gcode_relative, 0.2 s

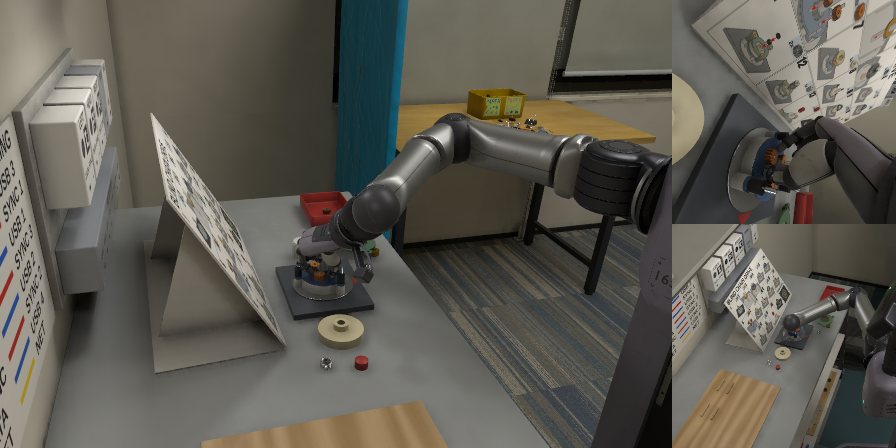R 417 -437 52, -32 -32 -89, 68 -74 3, 14, tips 13 20 105, 13 56 106, 6 37 56, -8 35 50. Base. Camera 872 263 546, -51 -74 -43, -83 56 4

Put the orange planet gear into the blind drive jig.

G91 G1 X0.0 Y0.1 Z15.2 A0.0 B0.0 C0.0 S17.1
M100 (thumb) 0.4 1.6 0.0
M100 (index) 1.0 0.3 0.1
M100 (ring) 0.0 0.0 1.0
